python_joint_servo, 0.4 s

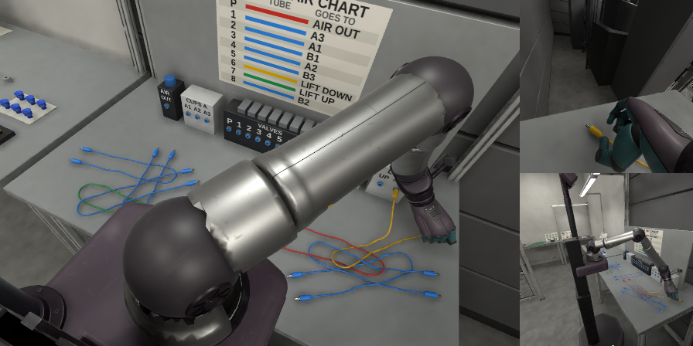R joints 32 78 6 66 107 -49 -16, 549 -406 904, 30 -25 -92, -64 -77 0, 13, tips 17 27 106, 17 67 108, 6 44 74, -10 40 66, -21 39 59. Torso joints 881. Base. Camera -36 -107 1584, 61 22 -76, 42 -91 7
arm.servo_j([0.552, 1.356, 0.110, 1.152, 1.873, -0.848, -0.285])
arm.gripper.move(0.013)
arm.move_thumb(0.017, 0.027, 0.106)
arm.move_index(0.017, 0.067, 0.108)
arm.move_middle(0.006, 0.044, 0.074)
arm.move_ring(-0.010, 0.040, 0.066)
arm.move_little(-0.021, 0.039, 0.059)
torso.move(0.881)
base.move(0.000, 0.000, 0.000)

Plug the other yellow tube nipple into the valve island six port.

arm.servo_j([0.561, 1.424, 0.123, 1.047, 1.889, -0.867, -0.330])
arm.gripper.move(0.014)
arm.move_thumb(0.016, 0.027, 0.106)
arm.move_little(-0.021, 0.040, 0.059)
